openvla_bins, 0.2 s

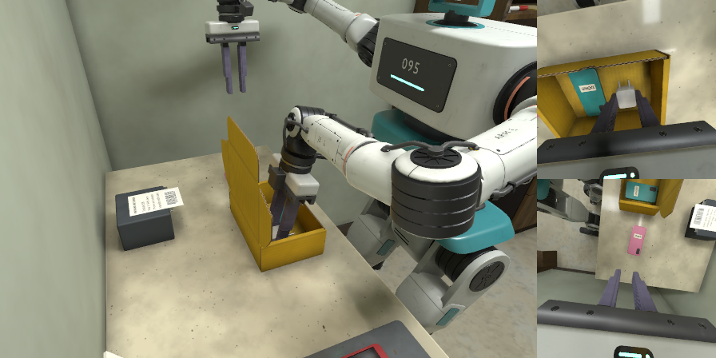R -88 -247 921, 2 88 47, -93 19 -32, 26. L 18 119 751, -21 86 46, 38 51 -77, 37. Base. Camera 540, 1 -84 -54

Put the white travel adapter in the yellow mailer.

128 128 128 128 128 128 51 128 134 132 128 129 129 96 128 128 128
